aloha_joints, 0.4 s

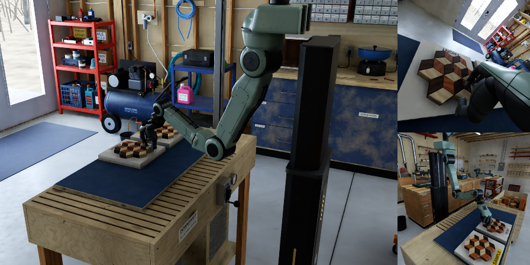R joints 17 19 94 -8 -78 12, 664 -193 55, -3 0 -100, 86 -51 -2, 14, tips 22 33 129, 23 77 131, 8 54 76, -14 51 68. Torso joints 750. Base. Camera -304 1361 827, 39 -85 -36, -91 -41 0
[0.303, 0.327, 1.637, -0.145, -1.358, 0.214, 0.12, 0.022, 0.033, 0.129, 0.023, 0.077, 0.131, 0.008, 0.054, 0.076, -0.014, 0.051, 0.068, 0.750, 0.000, 0.000, 0.000]

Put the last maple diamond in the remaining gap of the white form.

[0.303, 0.346, 1.732, -0.142, -1.470, 0.198, 0.19, 0.022, 0.027, 0.129, 0.022, 0.084, 0.131, 0.008, 0.054, 0.083, -0.014, 0.048, 0.076, 0.750, 0.000, 0.000, 0.000]
